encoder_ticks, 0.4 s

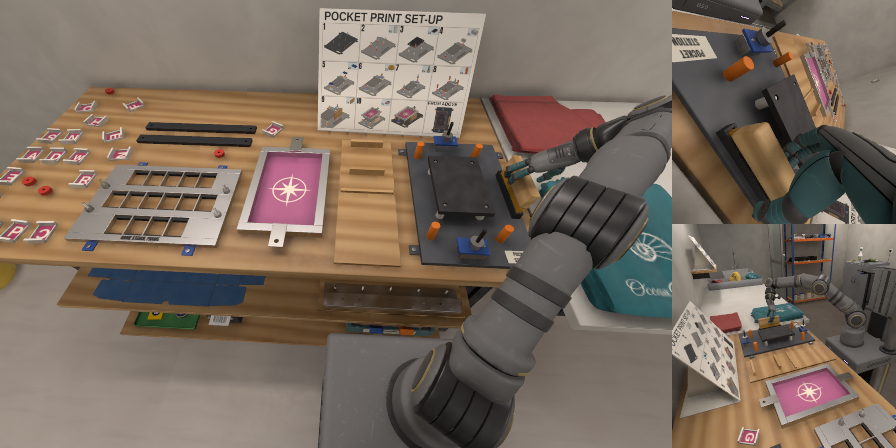R joints 32 42 -17 58 47 95 -144, 496 -243 75, 34 -7 -94, 1 100 -7, 50, tips 13 7 104, 18 70 105, 3 70 105. Torso joints 418. Base. Head 3 54. Camera 13 162 542, 58 3 -81, 5 -100 0
2410,2525,1851,2705,2582,3130,404,50,13,7,104,18,70,105,3,70,105,418,0,0,2048,2081,2665

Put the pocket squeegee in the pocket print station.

2410,2525,1851,2705,2581,3130,405,37,13,15,104,18,63,105,4,63,105,418,0,0,2048,2081,2665
